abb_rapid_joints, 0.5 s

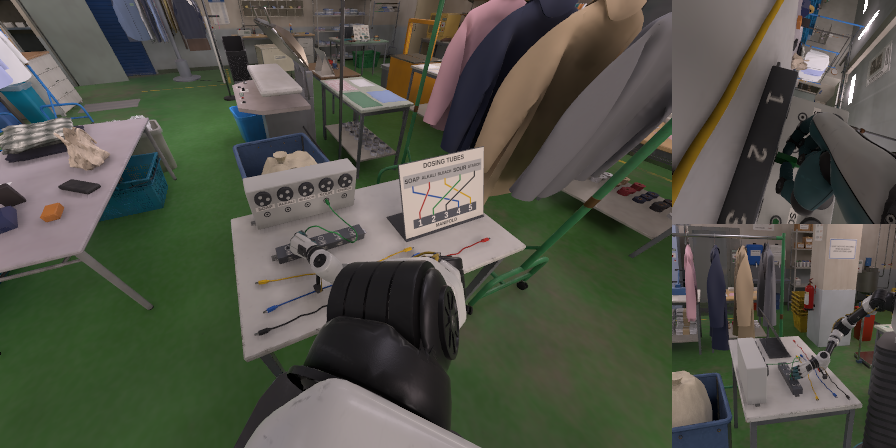R joints -30 44 91 -60 -34 48, 346 -552 867, 26 -86 -44, 96 26 7, 1, tips 14 37 105, 18 61 109, 6 45 63, -10 43 56, -22 42 51. Torso joints 408. Base. Head -67 45. Camera 24 -79 1514, 27 -65 -71, -92 -39 1
MoveAbsJ [-30.5,44.2,90.6,-59.6,-33.6,47.9], vmax, fine, tool0;
g_MoveTo 0.6;
Set_thumb [13.8,37.5,104.9];
Set_index [17.8,60.8,108.7];
Set_middle [6.5,45.3,62.8];
Set_ring [-10.0,42.9,55.5];
Set_little [-22.0,41.8,50.9];
Set_torso [408.5];
Set_base [0.0,0.0,0.0];
Set_head [-67.0,44.7];

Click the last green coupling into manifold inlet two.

MoveAbsJ [-31.0,44.6,88.5,-61.7,-32.5,51.3], vmax, fine, tool0;
g_MoveTo 0.0;
Set_thumb [20.9,56.2,92.0];
Set_index [22.8,38.2,93.3];
Set_middle [6.5,44.5,62.8];
Set_ring [-10.2,43.2,55.3];
Set_little [-21.6,41.8,51.0];
Set_base [-0.2,0.0,0.0];
